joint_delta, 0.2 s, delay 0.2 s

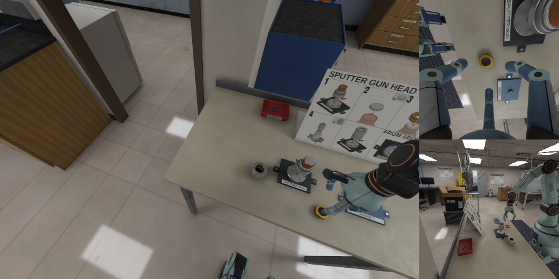R joints 1 6 125 1 40 21, 355 -2 110, 0 1 -100, 92 -39 0, 74, tips 0 -52 147, 36 21 147, -37 21 147. Torso joints 252. Base. Camera 33 248 638, 47 30 -83, 54 -84 0

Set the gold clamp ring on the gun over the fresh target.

R512558533499411344475t500515499i485492496m515492496 B500500500
